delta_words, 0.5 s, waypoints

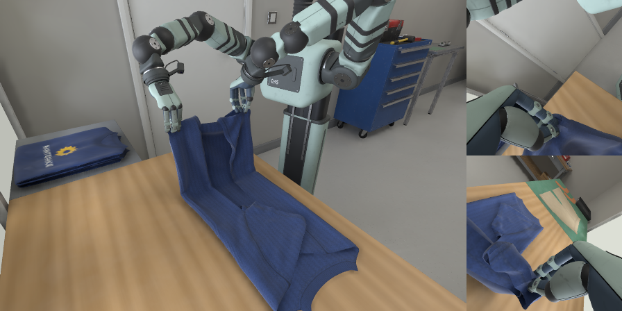R -150 287 610, 1 100 1, 55 0 -84, 1, tips 13 29 105, 18 43 106, 3 42 106, -11 38 102. L 31 287 743, 0 100 0, 57 0 -82, 0, tips 12 -29 104, 17 -37 104, 3 -36 104, -10 -39 102. Base. Camera 517, 0 52 85, 100 0 0

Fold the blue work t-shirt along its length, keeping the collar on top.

R right 41 up 18 near 59 cw 4 close 1t505537481i498479489m501488494r500501500 L right 44 up 18 near 60 tipaway 0t505469485i498517490m501508496r500499500 B500500500
